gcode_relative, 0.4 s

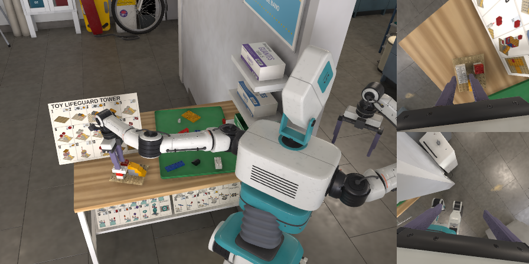R 330 -174 304, 0 0 -100, 0 -100 0, 128. L -117 698 94, 5 -11 -99, 92 39 0, 40. Base. Camera -912 -221 1246, 65 41 -64, 54 -84 2

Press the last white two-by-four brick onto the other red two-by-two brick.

T2 G91 G1 X39.4 Y-14.9 Z1.9 A0.9 B0.4 C-21.5 S42.6
